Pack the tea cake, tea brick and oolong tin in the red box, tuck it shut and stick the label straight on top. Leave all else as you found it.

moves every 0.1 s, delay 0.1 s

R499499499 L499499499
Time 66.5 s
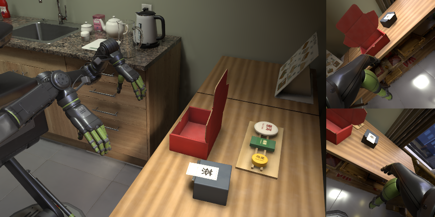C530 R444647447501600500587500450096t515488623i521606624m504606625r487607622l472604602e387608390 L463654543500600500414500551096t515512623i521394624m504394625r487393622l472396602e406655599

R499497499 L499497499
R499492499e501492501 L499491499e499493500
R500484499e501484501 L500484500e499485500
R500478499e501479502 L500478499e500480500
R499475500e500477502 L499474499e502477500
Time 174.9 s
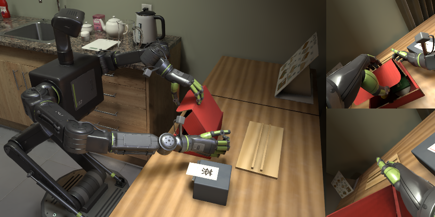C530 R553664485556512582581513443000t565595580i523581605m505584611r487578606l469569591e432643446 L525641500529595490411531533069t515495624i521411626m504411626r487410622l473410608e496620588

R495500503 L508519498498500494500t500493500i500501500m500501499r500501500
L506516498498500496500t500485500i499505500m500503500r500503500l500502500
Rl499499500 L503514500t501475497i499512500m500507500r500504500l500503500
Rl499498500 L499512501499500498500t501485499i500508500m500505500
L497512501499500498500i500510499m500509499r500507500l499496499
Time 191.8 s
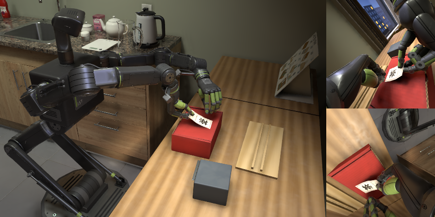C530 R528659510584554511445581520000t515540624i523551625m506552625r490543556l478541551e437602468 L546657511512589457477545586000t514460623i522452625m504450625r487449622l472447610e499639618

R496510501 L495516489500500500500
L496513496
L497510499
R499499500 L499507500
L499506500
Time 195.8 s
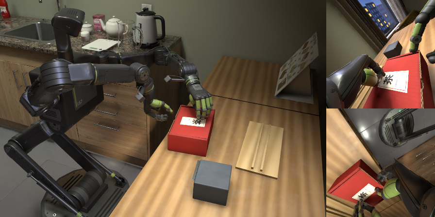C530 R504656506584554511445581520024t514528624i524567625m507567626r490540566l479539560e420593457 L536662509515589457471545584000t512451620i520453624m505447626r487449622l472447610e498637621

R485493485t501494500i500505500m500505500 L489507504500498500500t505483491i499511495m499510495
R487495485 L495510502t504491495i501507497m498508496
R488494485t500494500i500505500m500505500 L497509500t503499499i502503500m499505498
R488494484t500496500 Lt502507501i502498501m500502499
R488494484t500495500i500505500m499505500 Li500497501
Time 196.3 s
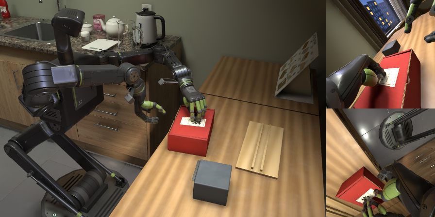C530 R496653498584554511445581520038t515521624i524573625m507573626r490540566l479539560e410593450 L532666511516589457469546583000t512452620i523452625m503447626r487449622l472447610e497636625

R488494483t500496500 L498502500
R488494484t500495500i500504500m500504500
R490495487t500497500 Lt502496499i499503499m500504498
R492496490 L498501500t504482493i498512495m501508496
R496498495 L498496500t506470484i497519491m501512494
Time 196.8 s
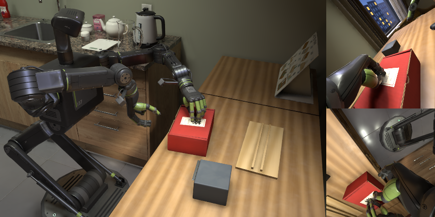C530 R491650489584554511445581520049t515515624i524579625m507579626r490540566l479539560e402594444 L532666511516589457469546583000t513455620i523450625m503447626r487449622l472447610e497636625

L496491501t506471484i497518491m502512494
R499499500 L489488504m502512494
L481491506t507477486i499516491
L482499505t507477486i500517491
R499499501 L487506503i499517491
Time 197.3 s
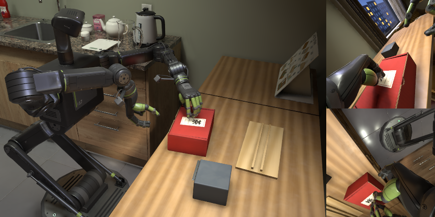C530 R490650488584554511445581520049t515515624i524579625m507579626r490540566l479539560e400595443 L526662513516589458469545584000t512447618i520454624m501448626r487449622l472447610e496635627

L493510502t506481488i500514493m504511494
L497509501t505488493i499511495m504509495
L498505500t503496497i501506498m503507497
Lt501504501i502501500m501505498
Lt498511503i501497501m500503499
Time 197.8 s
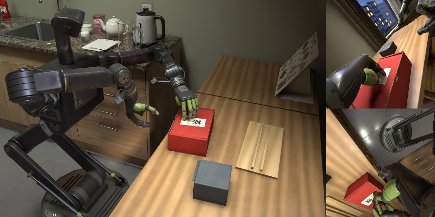C530 R490650489584554511445581520049t515515624i524579625m507579626r490540566l479539560e401595443 L524666513516589457469546583000t514447618i524453625m504448626r487449622l472447610e496637629

hold
Lt498509502
Li501497501
Lt498507501
R500499501
Lt497507502i502496502
Lt497507502
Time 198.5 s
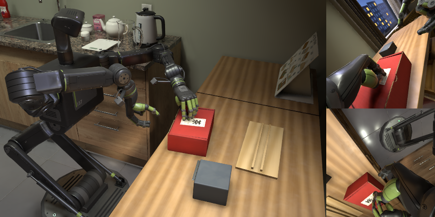C530 R490650489584554511445581520049t515515624i524579625m507579626r490540566l479539560e401595443 L524666513516589457470546584000t513452618i523454624m503448626r487449622l472447610e496637629

Li502495502
Lt497506501
L499499500t499496498i500502499m501504498
L499494500t501481491i498512496m501508496
L499485501t503469483i496519492m501511494
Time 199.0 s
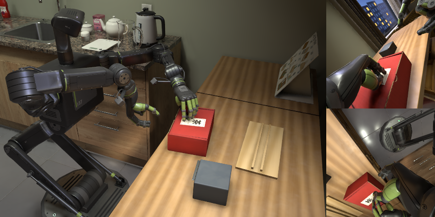C530 R490650489584554511445581520049t515515624i524579625m507579626r490540566l479539560e401595443 L524666513516589457469546584000t511458619i525449626m504449626r487449622l472447610e496637629

L498476503t502477488i495513495m501510495e498486502
L497475505t502483490i499504498m501510494l500499500
L495479507t502498498i503495502m501506496r500497500l500497500
L495483509t500514503i505484504m500498497r500492500l501494500
L494484510t499518505i503480505m501496498l500493500
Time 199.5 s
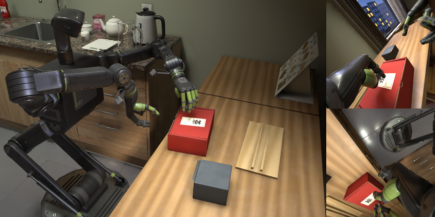C530 R490650489584554511445581520049t515515624i524579625m507579626r490540566l479539560e401595443 L523655516516589458469545584000t510448615i522458622m503445627r487448622l472445610e494631631

L493484511t499519505i502482503m500492500r500491500
L493485512t501514504i500489501m500494500r500494500l500494500
L493485512t503510503i499493500m500494500r500493500l500493500
L494485511l500493500
L494485511t503505502i499495500m500494500r500495500l500493500
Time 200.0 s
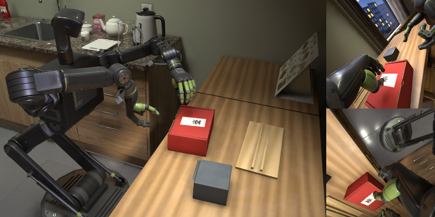C530 R490650489584554511445581520049t515515624i524579625m507579626r490540566l479539560e401595443 L520647522516589458469545584020t511471622i523436626m504437625r487436622l472435610e492629637

L493485511
L493485511t502504501i499495499m500494500r500495500l500495500
L494484511
L494485510t501504501i499496500m500496500r500495500l500496500
L494488509i499497500r500497500
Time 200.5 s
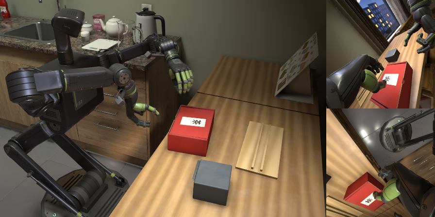C530 R490650489584554511445581520049t515515624i524579625m507579626r490540566l479539560e401595443 L517640527516589458469545584031t513476623i522430626m504430625r487430622l472428610e489627641

L496492506t501502500e496495505
Lt501500501
Lt501500500
hold
L499499500
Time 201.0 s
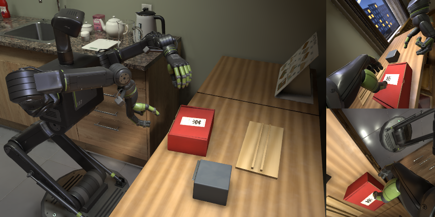C530 R490650489584554511445581520049t515515624i524579625m507579626r490540566l479539560e401595443 L516637530516589458469545584036t514479624i521427626m504428625r487427622l472426610e488625643

hold
hold
hold
hold
hold
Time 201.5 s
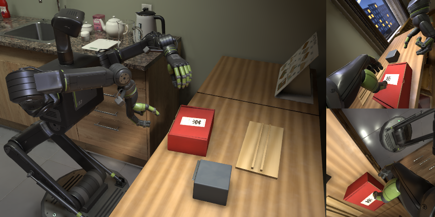C530 R490650489584554511445581520049t515515624i524579625m507579626r490540566l479539560e401595443 L516637530516589458469545584036t515479624i521427626m504428625r487427622l472426610e488625643

hold
hold
hold
hold
hold
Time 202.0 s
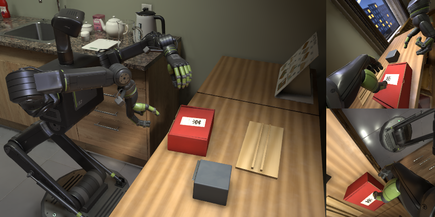C530 R490650489584554511445581520049t515515624i524579625m507579626r490540566l479539560e401595443 L516637530516589458469545584036t515479624i521427626m504428625r487427622l472426610e488625643

done
